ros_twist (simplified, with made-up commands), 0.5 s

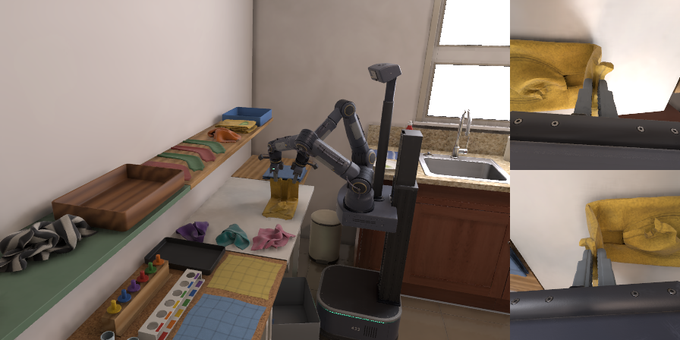R 435 -27 890, 27 -22 -94, -3 97 -24, 7. L 547 -22 890, 1 -24 -97, 4 -97 24, 7. Base. Camera 70 2009 1670, 27 -90 -33, -96 -29 1

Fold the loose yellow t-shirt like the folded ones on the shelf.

right_twist: {linear: {x: -0.003, y: 0.137, z: -0.038}, angular: {x: -0.23, y: -0.01, z: 0.00}}
right_gripper: {position: 0.006}
left_twist: {linear: {x: -0.005, y: 0.137, z: -0.037}, angular: {x: -0.21, y: 0.00, z: 0.00}}
left_gripper: {position: 0.006}
cmd_vel: {linear: {x: 0.000, y: 0.000}, angular: {z: 0.000}}
